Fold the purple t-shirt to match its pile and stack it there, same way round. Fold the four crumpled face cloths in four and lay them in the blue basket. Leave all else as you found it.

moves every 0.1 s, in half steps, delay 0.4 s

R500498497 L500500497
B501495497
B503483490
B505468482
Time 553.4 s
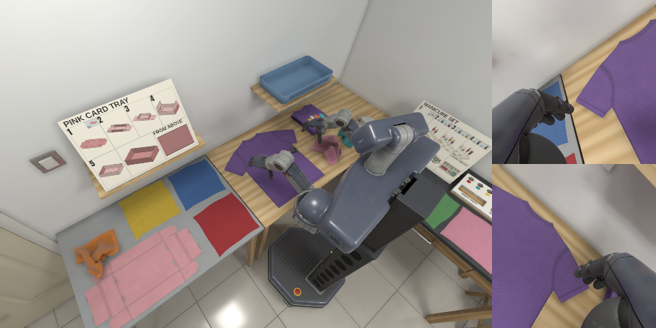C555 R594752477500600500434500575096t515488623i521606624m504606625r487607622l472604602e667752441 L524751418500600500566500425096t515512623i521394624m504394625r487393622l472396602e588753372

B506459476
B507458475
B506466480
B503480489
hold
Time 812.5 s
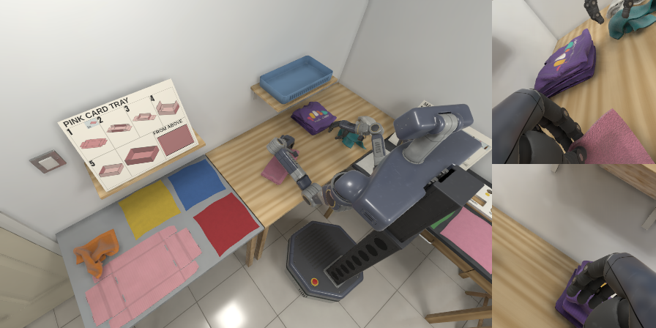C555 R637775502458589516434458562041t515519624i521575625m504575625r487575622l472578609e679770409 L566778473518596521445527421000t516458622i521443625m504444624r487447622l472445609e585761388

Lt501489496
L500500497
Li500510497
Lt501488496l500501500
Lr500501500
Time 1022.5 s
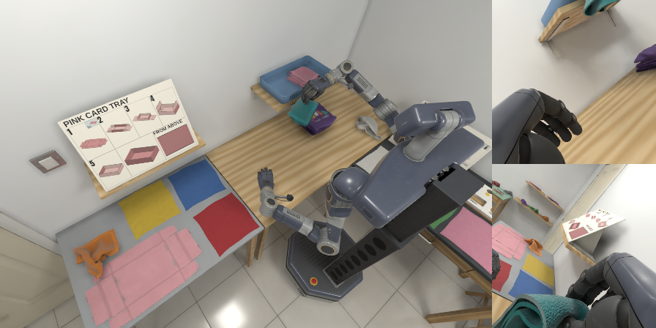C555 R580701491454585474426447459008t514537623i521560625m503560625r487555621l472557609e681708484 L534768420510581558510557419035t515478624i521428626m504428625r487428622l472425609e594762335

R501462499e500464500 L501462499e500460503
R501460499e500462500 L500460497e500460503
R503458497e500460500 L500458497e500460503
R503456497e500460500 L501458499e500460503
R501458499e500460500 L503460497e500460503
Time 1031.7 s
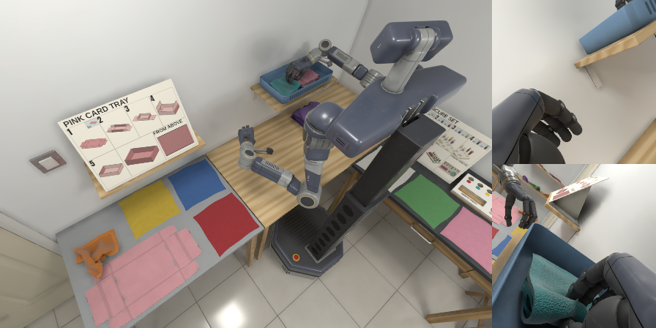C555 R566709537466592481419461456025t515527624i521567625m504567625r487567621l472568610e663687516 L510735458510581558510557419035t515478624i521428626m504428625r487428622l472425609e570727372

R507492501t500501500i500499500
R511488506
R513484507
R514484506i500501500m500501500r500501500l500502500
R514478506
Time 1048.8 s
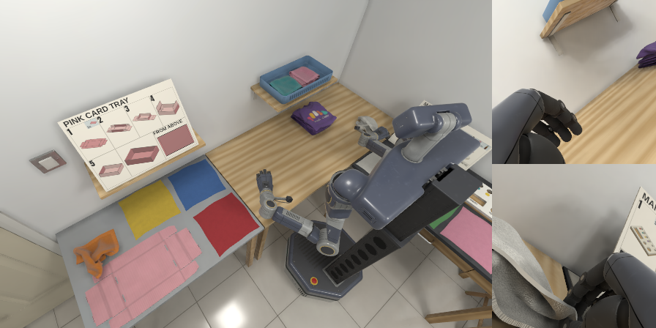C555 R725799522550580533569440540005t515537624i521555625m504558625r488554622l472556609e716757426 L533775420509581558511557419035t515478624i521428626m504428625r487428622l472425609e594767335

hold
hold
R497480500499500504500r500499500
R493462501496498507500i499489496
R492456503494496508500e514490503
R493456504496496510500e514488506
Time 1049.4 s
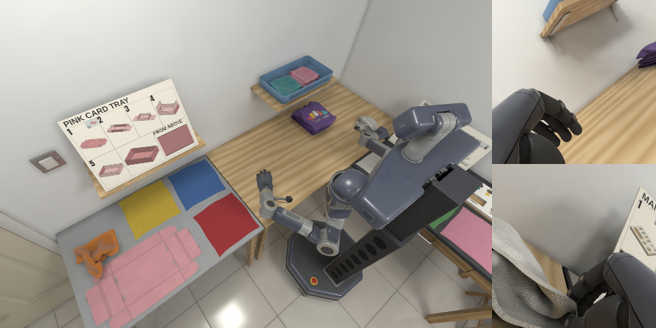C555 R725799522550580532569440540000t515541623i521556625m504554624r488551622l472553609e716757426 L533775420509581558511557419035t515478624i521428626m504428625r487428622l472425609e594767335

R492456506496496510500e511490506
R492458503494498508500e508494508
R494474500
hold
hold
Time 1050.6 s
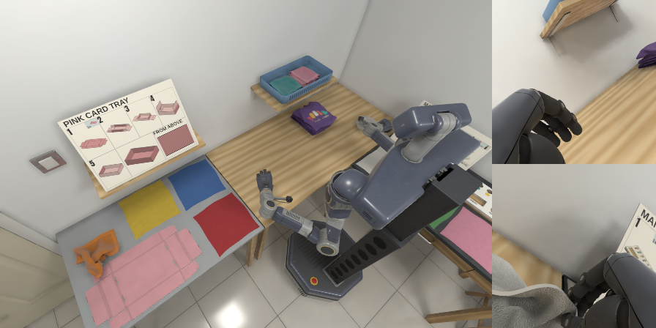C555 R722785524541586529574450546000t515540623i521556625m504554624r488550622l472553609e720755427 L533774420509581558511557419035t515478624i521428626m504428625r487428622l472425609e594767335

R476434524487474510500l500499500e527464533
R475434525487474510500e525462534 L500500497
R475432525487472510500e524458535
R475432525487472510500t501514495e521456538
R476434524487474513500e520454540
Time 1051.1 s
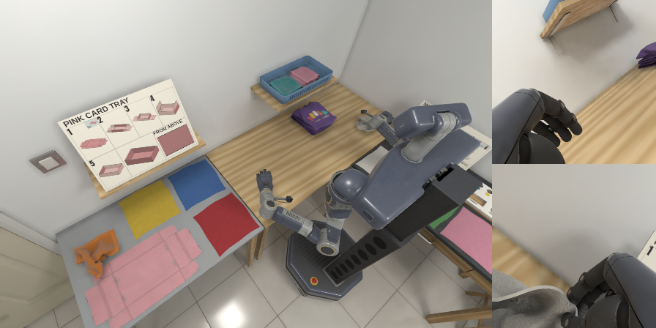C555 R716771530528592527566461564000t515540623i521556625m504553624r488550622l472553609e727747434 L533774420509581558511557419035t515478624i521428626m504428625r487428622l472425609e594767335

R476434524489474511500
R466440514492472506500i499489496r500499500
R455450503497470500500
R451454496501470499500
R451456493501470499500i499488496
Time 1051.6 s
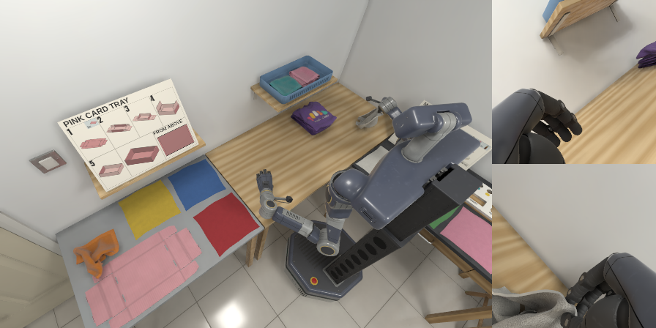C555 R709754537513597520550476583000t516540623i521556625m504553624r488550622l472552609e732735444 L533775419509581558511557419035t515478624i521428626m504428625r487428622l472425609e594767335

R449456494503468497500e507474513
R449456494503468497500
R451456496501470499500m500498500l500499500
R451456496501470499500
R451454496501470499500
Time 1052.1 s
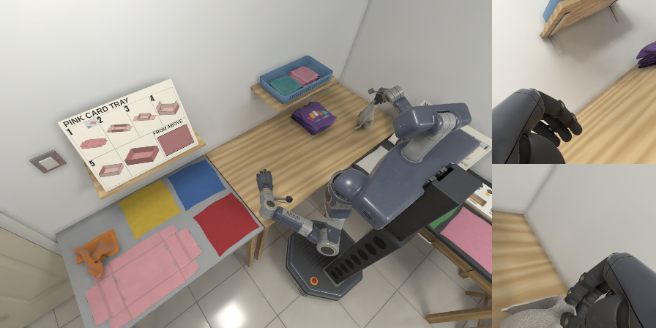C555 R695739538507597521521478595000t516540623i521556626m504553624r488549622l472552609e734728449 L533775419509581558511557419035t515478624i521428626m504428625r487428622l472425609e594767335

R451454496501470499500t501515494r500499500
R452456494501468499500m501499499e496468524
R449456494503468497500e497468523
R452454494503470497500
R451456493500470497500
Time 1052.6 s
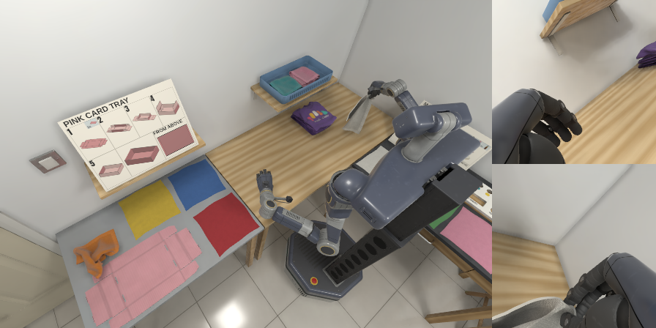C555 R681727538503597524493476597000t516540623i521556626m504552624r488549622l472551609e733722454 L533775419509581558511557419035t515478624i521428626m504428625r487428622l472425609e594767335

R445468482503476497500
R436484465507484496500
R432490455508488494500e487490518
R429492452508488494500e483484523
R431492453508488494500e476486527 L501498501499500496500
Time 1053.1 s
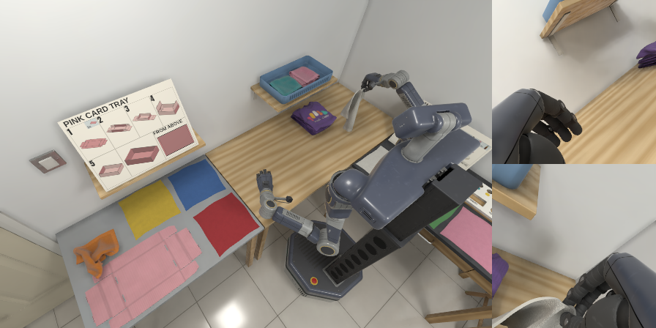C555 R667717536499597526466476591000t516540623i521556626m505552624r488548622l472551609e731714461 L533775419509581558511557419035t515478624i521428626m504428625r487428622l472425609e594767335

R431494453507488493500e472484531 L504498507499498490500
R432494455507488493500e470480533 L507496513499498484500
R432492452508488494500e463480534 L508496514497498483500
R432492452508488494500e459478535 L508496517499498482500
R432492455508488494500e452476537 L510496518497498480500
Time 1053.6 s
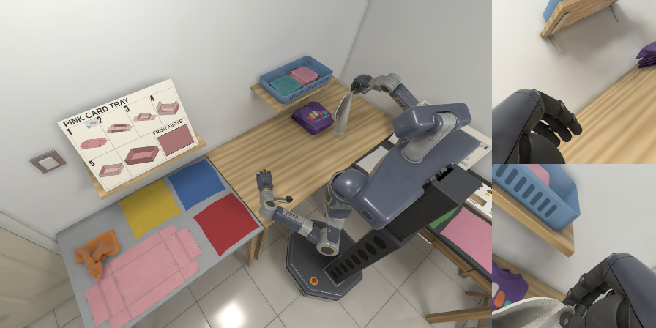C555 R650715526501595532455471585000t516540623i521556626m505552624r488548622l472551609e726711468 L533774420511581558513557418035t515478624i521428626m504428625r487428622l472425609e594767336

R432492455508488494500e446474537 L510496518497498477500
R434492453508488494500e442474535 L511494520497498477500
R432494452508488494500e438472534 L510494521496498476500
R432494452507488493500e431470532 L511494523496498476500
R432492455507488493500i499487496e431470530 L513494524497496475500
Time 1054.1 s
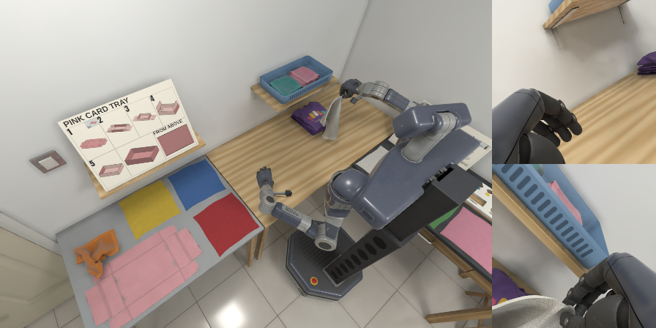C555 R631713514503592540445468577000t517541623i521556626m505552624r488548622l472551609e715705477 L536774425524579556524551417035t515478624i521428626m504428625r487428622l472425609e594769345

R432492455508488494500e425470524 L511496523497496475500
R445494459507492496500 L511496523497498475500
R460498469506496497500 L511496523496498473500
R465500470507496499500l500499500 L514494523496498473500
R459500465507496499500 L514494523496498476500
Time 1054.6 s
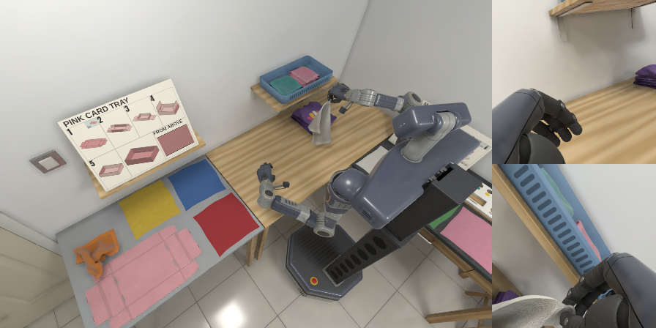C555 R612711502504588547434467568000t516541623i521556626m505552624r488548622l472551609e696697486 L540772432541573555537541417035t515478624i521428626m504428625r487428622l472425609e595769359

R452500460507496499500e434478504 L513496521496498476500
R446502458508496497500 L511496523497496477500
R446500458510496499500 L510496521497496477500
R448500456510496499500 L511496520497498477500
R451502459508496497500 L511496517497498480500
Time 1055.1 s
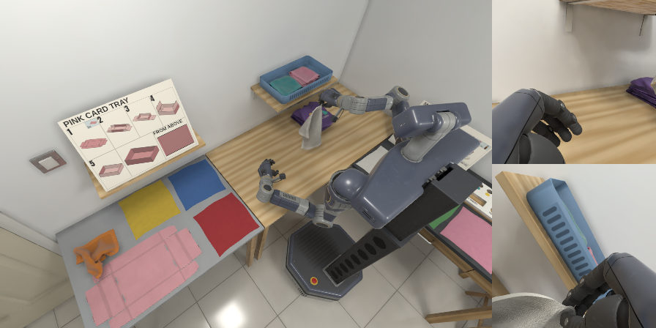C555 R598711492503584553430464562000t516540623i520555627m505552624r488548622l472550609e680692488 L544770439558562553548526416035t515478624i521428626m504428625r487428622l472425609e595768368

R453500462508496497500 L510496516497498483500
R460500466507498499500e443488486 L510498513499498484500
R467500470506498497500e456484487 L508498511499498487500
R479498482504498499500e472496492 L506498506500500492500
Re493498499
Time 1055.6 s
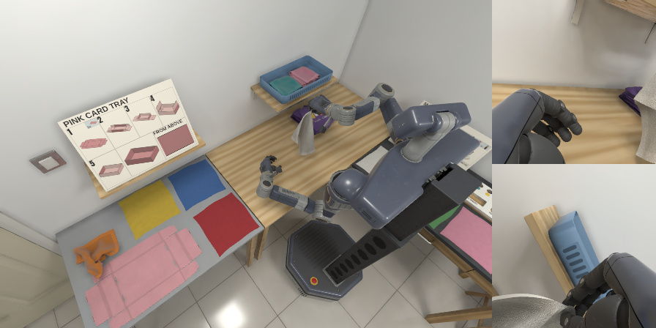C555 R584712483504580560427461556000t516541623i520555627m505552624r488548622l472550609e660690486 L547769444567552553554514417035t515478624i521428626m504428625r487428622l472425609e596767372

L501498499500500500500
R504500499
hold
hold
L501500499
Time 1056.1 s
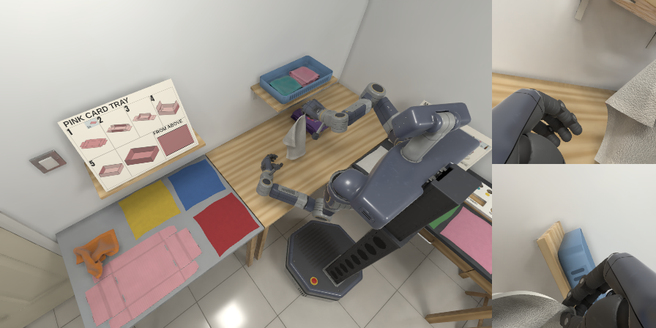C555 R578712478504577563426460554000t516541623i520555627m505552624r488548622l472550609e653687484 L548769446571546553555509417035t515478624i521428626m504428625r487428622l472425609e596767374

hold
R504500499
hold
hold
hold
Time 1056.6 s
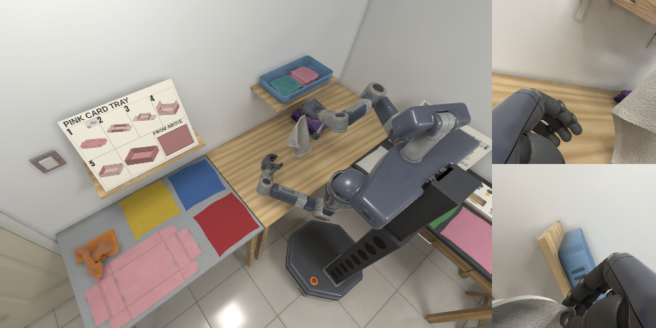C555 R578712478504577563426460554000t516541623i520555627m505552624r488548622l472550609e653687484 L548769446571547553555509417035t515478624i521428626m504428625r487428622l472425609e596767374

hold
hold
hold
hold
hold
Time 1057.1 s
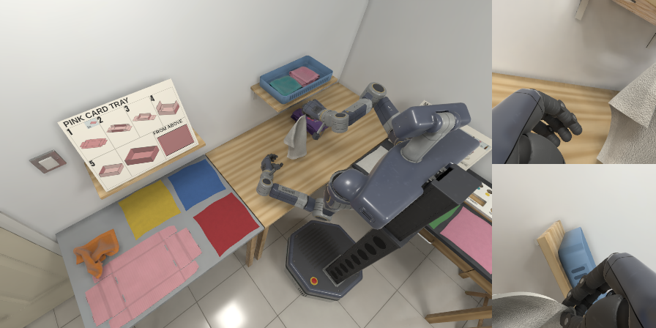C555 R579712478504577563426460554000t516541623i520555627m505552624r488548622l472550609e654687484 L548769446571547553555509417035t515478624i521428626m504428625r487428622l472425609e596767374

hold
hold
hold
hold
hold
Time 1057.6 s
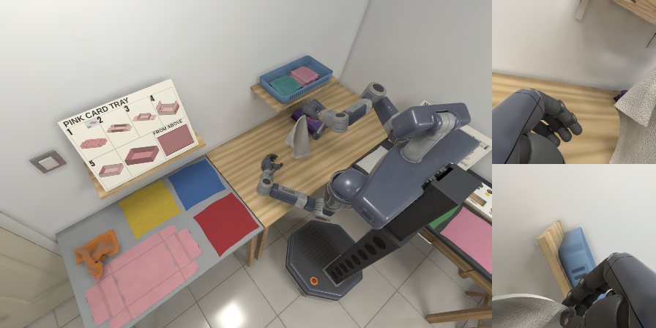C555 R579712478504577563426460554000t516541623i520555627m505552624r488548622l472550609e654687484 L548769446571547553555509417035t515478624i521428626m504428625r487428622l472425609e596767374

hold
hold
hold
hold
hold
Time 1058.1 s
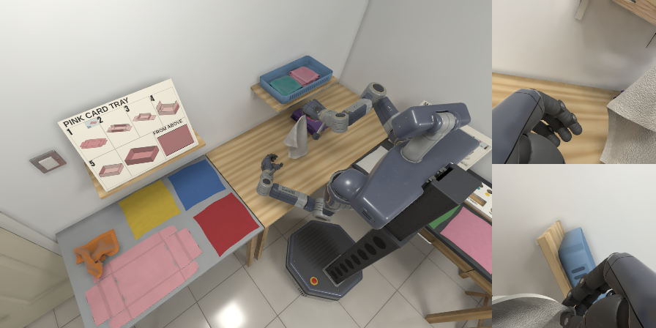C555 R579712478504577563426460554000t516541623i520555627m505552624r488548622l472550609e654687484 L548769446571547553555509417035t515478624i521428626m504428625r487428622l472425609e596767374

hold
hold
hold
hold
hold
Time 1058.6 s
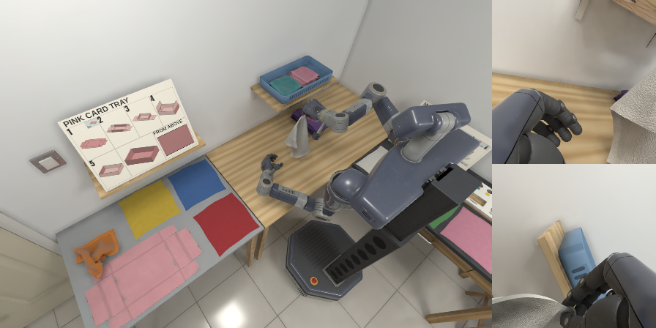C555 R579712478504577563426460554000t516541623i520555627m505552624r488548622l472550609e654687484 L548769446571547553555509417035t515478624i521428626m504428625r487428622l472425609e596767374

hold
hold
hold
hold
hold
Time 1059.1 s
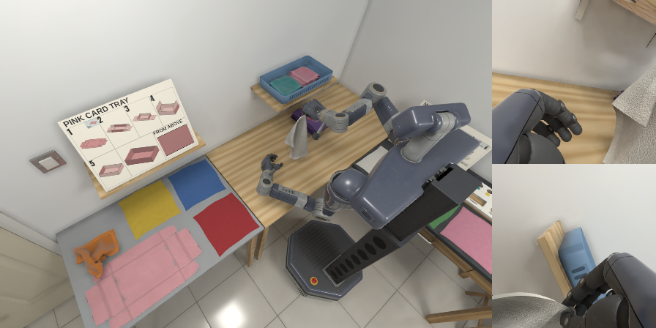C555 R579712478504577563426460554000t516541623i520555627m505552624r488548622l472550609e654687484 L548769446571547553555509417035t515478624i521428626m504428625r487428622l472425609e596767374

hold
hold
hold
hold
hold
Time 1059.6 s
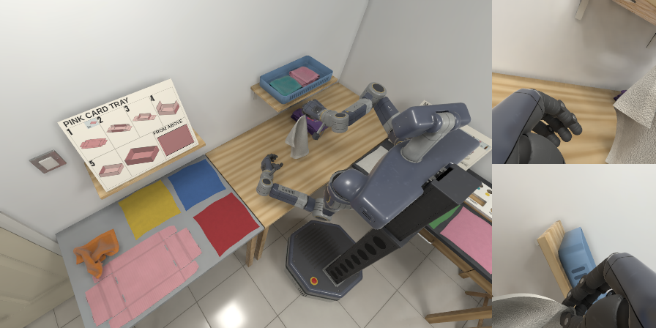C555 R579712478504577563426460554000t516541623i520555627m505552624r488548622l472550609e654687484 L548769446571547553555509417035t515478624i521428626m504428625r487428622l472425609e596767374

hold
hold
hold
hold
hold
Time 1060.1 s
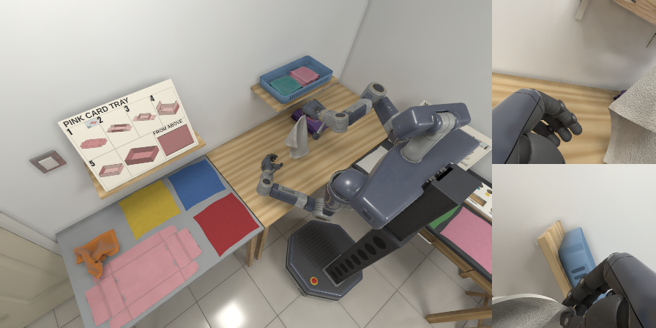C555 R579712478504577563426460554000t516541623i520555627m505552624r488548622l472550609e654687484 L548769446571547553555509417035t515478624i521428626m504428625r487428622l472425609e596767374

hold
hold
hold
hold
hold
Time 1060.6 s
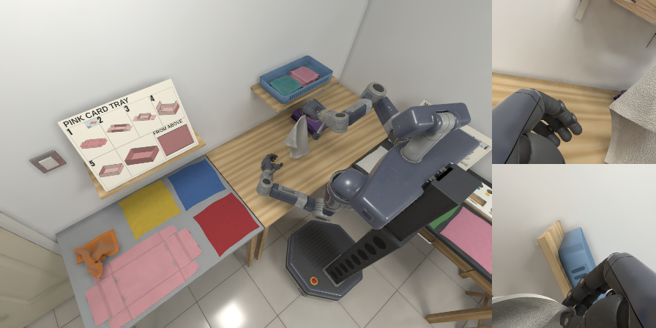C555 R579712478504577563426460554000t516541623i520555627m505552624r488548622l472550609e654687484 L548769446571547553555509417035t515478624i521428626m504428625r487428622l472425609e596767374

hold
hold
hold
hold
hold
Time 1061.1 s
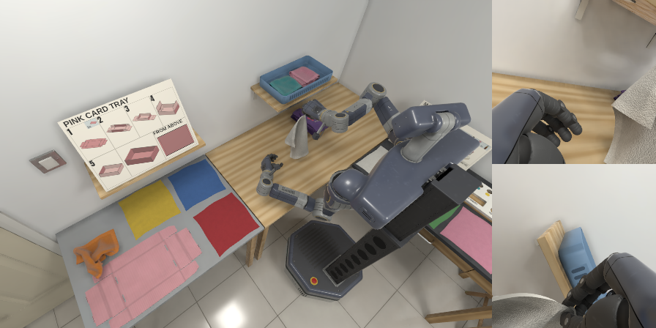C555 R579712478504577563426460554000t516541623i520555627m505552624r488548622l472550609e654687484 L548769446571547553555509417035t515478624i521428626m504428625r487428622l472425609e596767374

hold
hold
hold
hold
hold
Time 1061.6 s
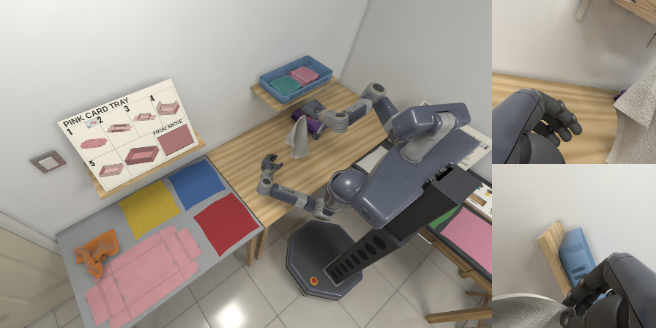C555 R579712478504577563426460554000t516541623i520555627m505552624r488548622l472550609e654687484 L548769446571547553555509417035t515478624i521428626m504428625r487428622l472425609e596767374

hold
hold
hold
hold
hold
